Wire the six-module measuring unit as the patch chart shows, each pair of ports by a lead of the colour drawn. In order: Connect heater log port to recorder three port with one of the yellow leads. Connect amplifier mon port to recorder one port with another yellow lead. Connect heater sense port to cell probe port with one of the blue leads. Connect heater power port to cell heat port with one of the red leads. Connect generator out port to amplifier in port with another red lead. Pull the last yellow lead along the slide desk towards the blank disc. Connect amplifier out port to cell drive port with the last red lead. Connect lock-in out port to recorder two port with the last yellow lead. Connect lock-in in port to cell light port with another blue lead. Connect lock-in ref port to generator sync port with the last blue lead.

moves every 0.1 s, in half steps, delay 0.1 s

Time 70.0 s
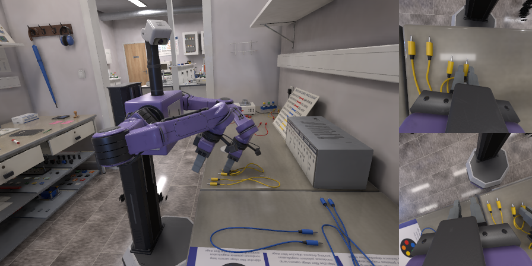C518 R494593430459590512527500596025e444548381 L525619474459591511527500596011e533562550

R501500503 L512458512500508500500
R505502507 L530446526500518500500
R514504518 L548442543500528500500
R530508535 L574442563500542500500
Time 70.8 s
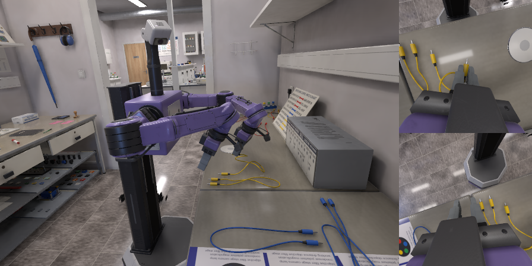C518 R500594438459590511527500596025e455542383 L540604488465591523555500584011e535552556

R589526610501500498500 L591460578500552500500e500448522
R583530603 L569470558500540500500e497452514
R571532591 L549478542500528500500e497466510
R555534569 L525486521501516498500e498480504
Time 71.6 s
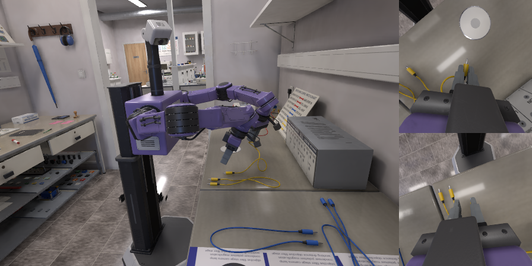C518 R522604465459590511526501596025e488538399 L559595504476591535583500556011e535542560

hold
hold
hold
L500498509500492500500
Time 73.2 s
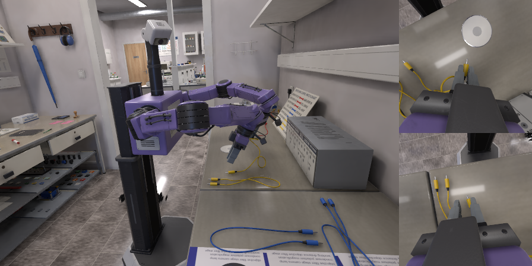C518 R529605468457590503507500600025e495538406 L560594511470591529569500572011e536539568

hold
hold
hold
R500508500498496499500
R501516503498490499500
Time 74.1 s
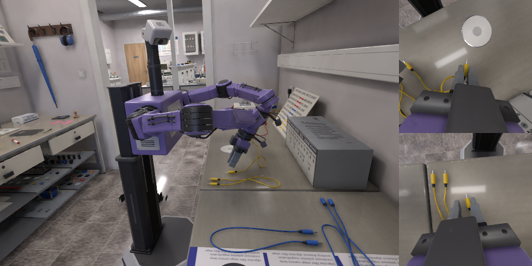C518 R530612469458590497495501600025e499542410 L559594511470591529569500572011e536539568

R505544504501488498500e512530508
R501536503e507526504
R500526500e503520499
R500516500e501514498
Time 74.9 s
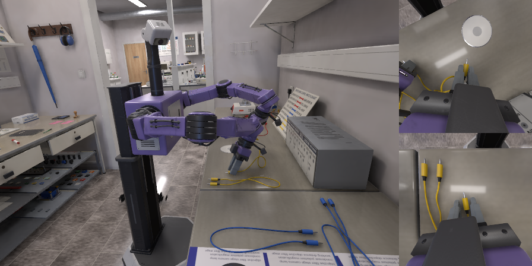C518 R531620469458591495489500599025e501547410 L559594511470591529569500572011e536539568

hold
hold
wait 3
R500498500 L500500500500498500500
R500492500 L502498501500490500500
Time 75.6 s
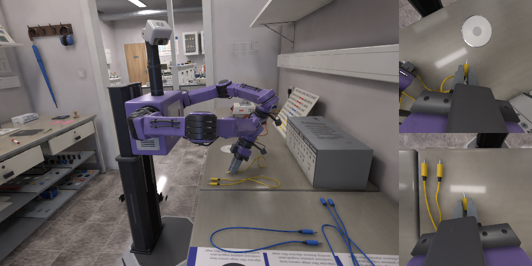C518 R531620469458591495489500599011e501547411 L559594511470591529569500572011e536539568

R500484500500502500500 L504498500500482500500
R502470501500506500500 L508496497500466500500
R504456500500512500500 L512496495500450500500
R512442497500524500500 L517494493500432500500
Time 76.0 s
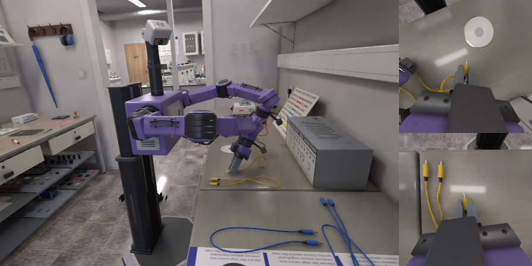C518 R531617469458591496491500600011e500546410 L560594511467591526562500578011e536539569

R521436497500540500500 L520494492500420500500e502498519
R531436495500558500500 L522492491500414500500
R541438493500572500500 L525492490500412500500
R546440492500582500500e476474481 L526492488500410500500
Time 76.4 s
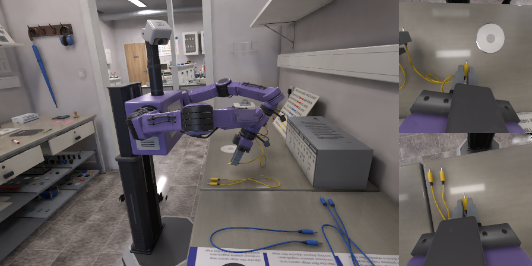C518 R535606469459591506516500599011e497539408 L564593509458591508518500598011e536538572

R551440492500586500500e474476481 L528492489500410500500
R551442492500588500500e472478480 L529492490498410499500
R554444491501588498500 L529492490498412499500
R554452491501588498500 L531494491498412499500
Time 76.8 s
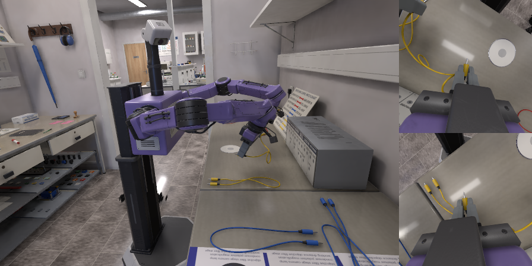C518 R542597468465591523556500583011e494535406 L568592508459591489473500596011e535536577

R554460489501588498500 L531492491500412500500
R555472487500588500500 L533494492500412500500e489482546
R556484485500588500500 L535492493500412500500
R556492485500588500500e477492484 L534492494500412500500
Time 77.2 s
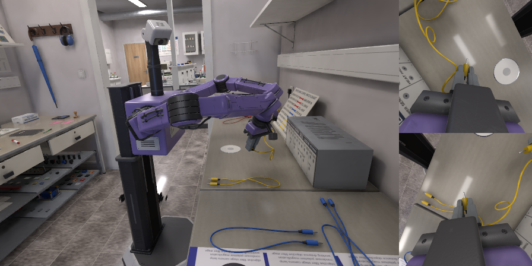C518 R551590466481591537589500545011e489531403 L573591506470591470429500570011e534533585

R557498483501588498500 L536492495498410499500
R557498483501588498500 L536492495498410499500
R556498481501588498500 L536492495500410500500
R556498481500588500500 L537492498500412500500
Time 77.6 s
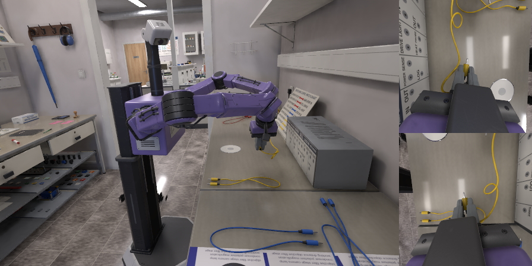C518 R562589463505591541599500489011e485528401 L580589505492591458402500519011e530526591

R557498479498588499500 L536492500500412500500e475448492
R555496478498588499500 L535492501500412500500e473446482
R556492476499588497500 L534492503500410500500e471442468
R554490475501588498500 L536492504500410500500
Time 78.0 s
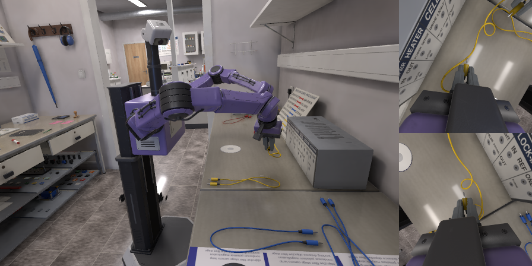C518 R570589460522591535585500447011e485524403 L585588505511591459403500474011e527520590

R553488475501588498500 L536490504501410498500
R551488474500590500500e515446561 L535492506501410498500
R551488474500588500500 L532492507501412498500
R548492475500586500500 L531494509500414500500
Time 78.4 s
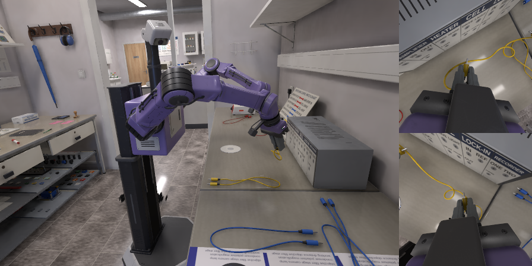C518 R579588456537591520547500412011e486515411 L591587505530591470429500430011e521509580

R545500475498580499500 L530500508500418500500
R539516479498568499500 L526516506500430500500
R532536485498552499500 L522536504501444498500
R523560489500534500500 L517560502501464498500
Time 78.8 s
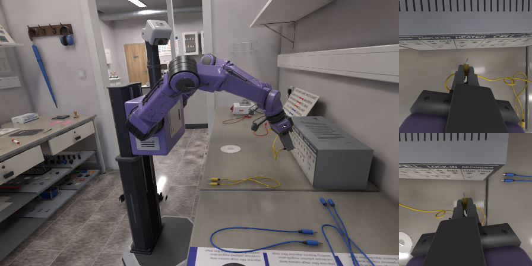C518 R588588451541591499498499400011e492508427 L596588507541591489474500404011e515505561

R519578494501518498500e535526524 L513578500500478500500e519534460
R515582496e534534512 L512584499
R512578497e532536507 L512578497
R513560500500500500500e528532507 L514562498
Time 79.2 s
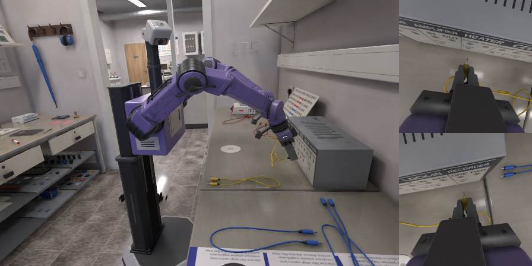C518 R591600450541591494487500401011e498513430 L599600507542591495487500401011e519511555

R514542498 L514544498
R514522498 L516526499
R514512498 L514512498
R512504497 L514504498
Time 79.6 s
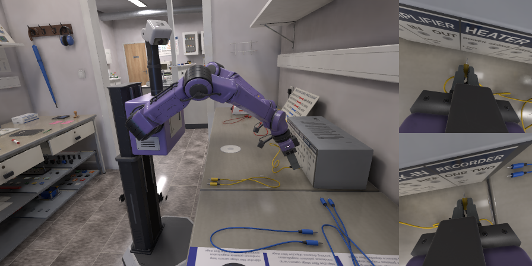C518 R593607450541591494487500401011e500517431 L601608506542591494487500401011e521514554

R512500499 L512500499
R509498500 L508500497
L505500498
R503500499
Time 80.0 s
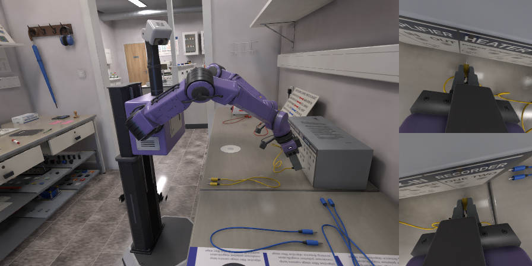C518 R596608450541591494487500401011e502519431 L603608506542591494487500401011e523517553

hold
hold
hold
L506498501499502497500
L512498499
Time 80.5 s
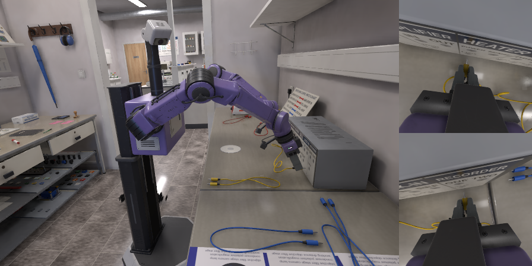C518 R596608449541591494487500401011e502519431 L604608506542591494486500401011e523517553

L514500498
L514500498
L514500498
L514498498
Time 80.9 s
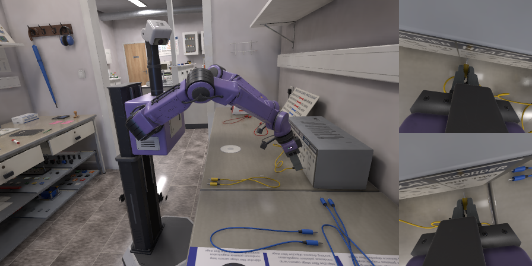C518 R596608449541591494487500401011e502519431 L606608506543590494486500401011e524518554

L512500499
L511498496
L510498498
hold
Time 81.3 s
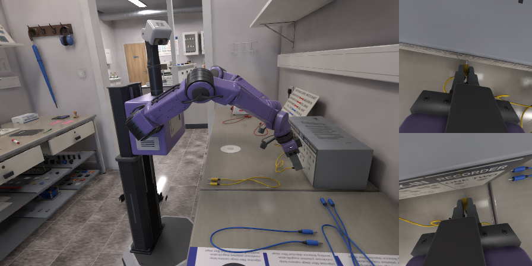C518 R596608450542591494487500401011e502519431 L607608506542590494486500401011e525520553

hold
R502500501
hold
hold
L510498498
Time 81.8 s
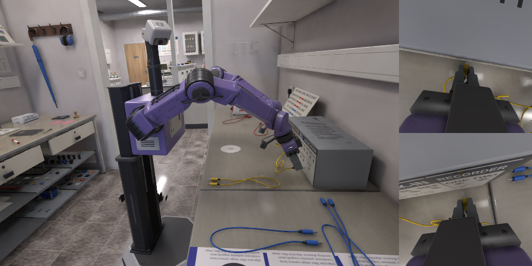C518 R596608450541591494487500401011e502519431 L608608506542591494486500401011e525520554

L517498497
L522498495
L525500494
L527500495
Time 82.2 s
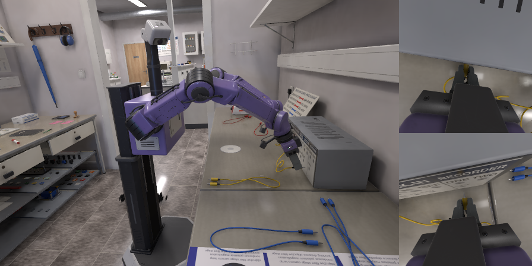C518 R595607450542591494487500401011e502519432 L609608505541591494486500401011e526521553

L529500496
L524500496
hold
hold
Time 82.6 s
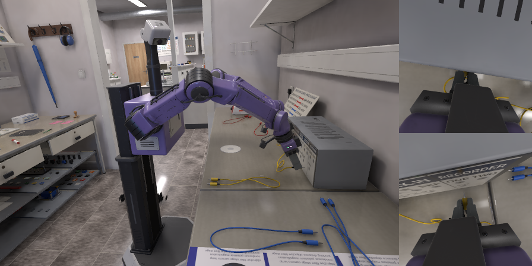C518 R595607450542591494487500401011e502519432 L610608505541591494486500401011e527523553

hold
L514500498
L508500497
L503500499
L498500499
hold
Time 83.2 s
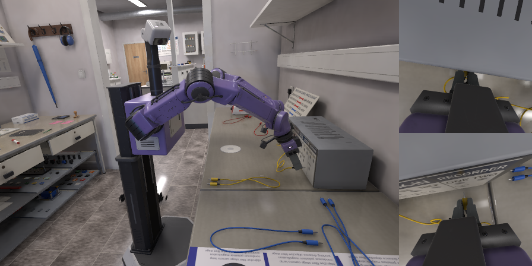C518 R596608450542591494487500401011e502519431 L610608505541591494486500401011e526522553

L498500499
hold
hold
R503500499
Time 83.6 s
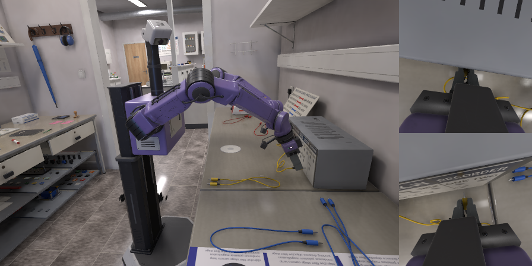C518 R596608450541591494487500401011e502519431 L610608505543590494486500401011e526521553

R508502497500502500500
R510502498
hold
R507500499
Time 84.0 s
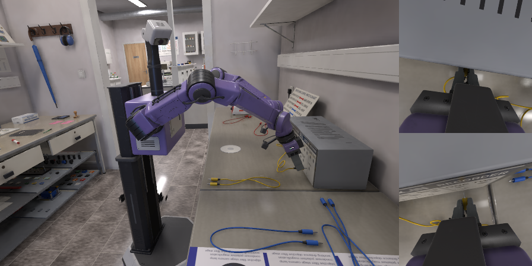C518 R597608449541591494486500401011e502520432 L610608505543590494486500401011e525521553

R508500497
R512500497
R512500497
R512498499
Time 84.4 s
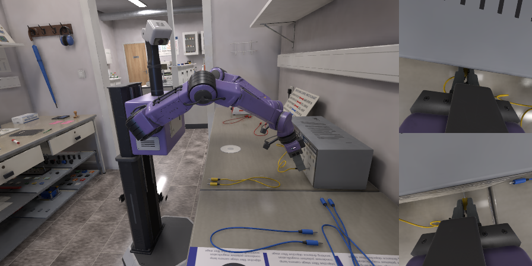C518 R599608449541591494486500401011e503521432 L610608505543590494486500401011e525521553

R510498498
R507500499500500500500
R505500498
hold
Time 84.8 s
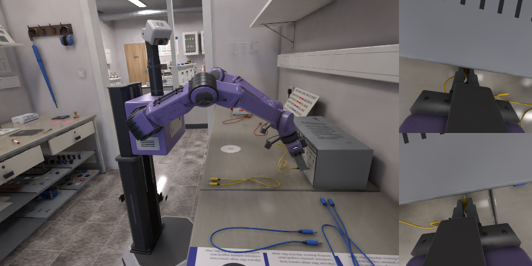C518 R600608449541591494486500401011e504522432 L610608505543590494486500401011e526521553

hold
R510500498
R517500497
R522500495
R522500495
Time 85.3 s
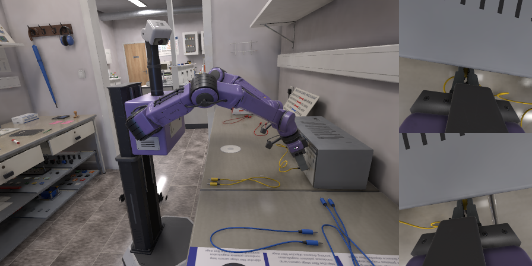C518 R601608449540591494486500401011e505524433 L610608505543590494486500401011e526521553

R522500495
R525500494
hold
R518500495
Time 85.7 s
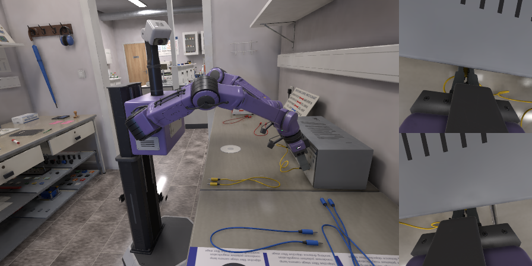C518 R602608449539592494486500401011e506525433 L610608505543590494486500401011e526522553

hold
hold
R511500496
R504500497
R498500499
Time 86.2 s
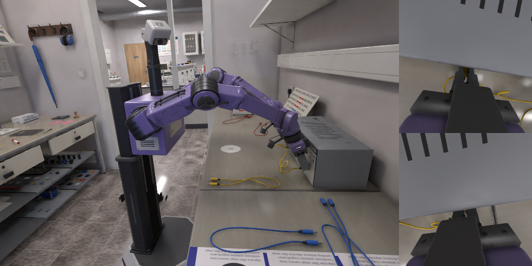C518 R602608449539592494486500401011e506526433 L610608505543590494486500401011e526522553

R494500499
hold
L497498501
hold
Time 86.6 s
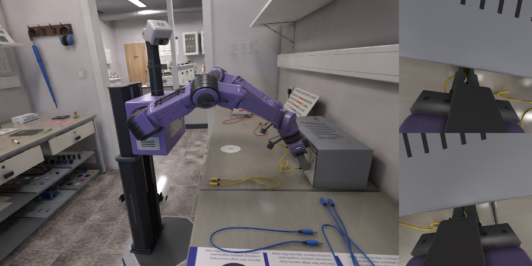C518 R602608449541591494486500401011e505524433 L610608505543590494486500401011e525521553

hold
L500498500
R496498500499500502512 L500498500500500500512
hold
R500498500500500500500
hold
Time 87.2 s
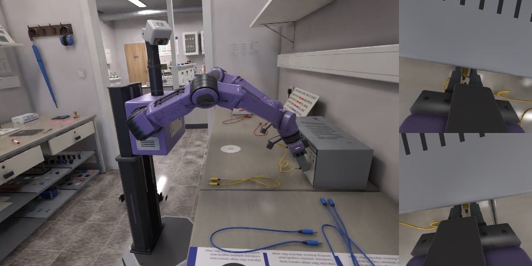C518 R602608449541591494486500401023e505524433 L610608505543590493486500401023e525521553

R502500501
R497494501 L497494501
R492484503 L493486501
R483468503 L485468504
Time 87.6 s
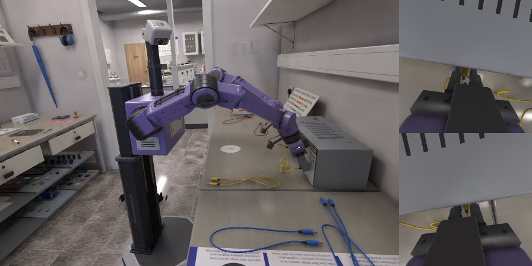C518 R602608449541591494486500401023e505523433 L610608505543590493486500401023e525520553

R476450504e476466486 L476450504
R465428503 L464428505
R456412503500496500500 L456414503500504500500
R444410501500486500500 L446412496500514500500
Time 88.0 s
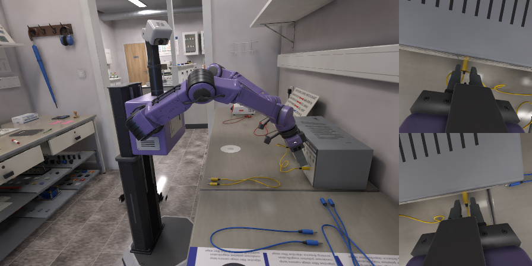C518 R598599449541591494486500401023e499515430 L606599506543590493486500401023e520512556

R435422497500474500500 L439422488502526501500e465444545
R423448489499456502500 L432444476502544501500
R416470481499438502500 L427464462502560501500
R409490473499424502500e418528375 L424484451500574500500
